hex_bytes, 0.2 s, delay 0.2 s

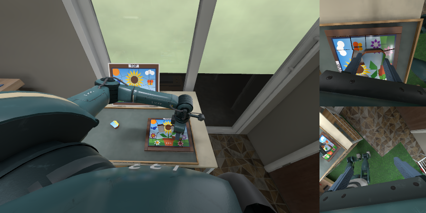R 444 88 34, 0 100 0, 85 0 -53, 110. L 99 528 322, 0 100 0, -30 0 -96, 58. Base. Head 32 46. Camera 1369, 0 72 70, 100 0 0

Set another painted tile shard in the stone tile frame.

8008008008008008000007F27F7810800800800900800800800800800
